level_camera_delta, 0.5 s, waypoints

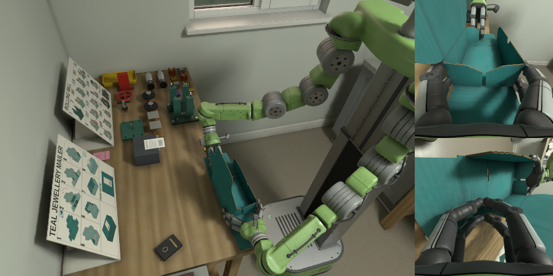R 79 1003 782, 22 62 -76, 17 -79 -59, 0, tips 18 -7 146, 18 6 146, -18 7 146, -18 -6 146. L 173 998 564, -28 29 92, 96 0 29, 126, tips 19 70 146, 18 -72 147, -18 -70 146, -18 71 146. Base. Camera 1893, 3 72 69, 100 -4 0

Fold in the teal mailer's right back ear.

R534500421500510500500t500504499i500496498m500496498r500504498 L501500500500500500486t500497501i500501500m500511502r500493502 B500500500
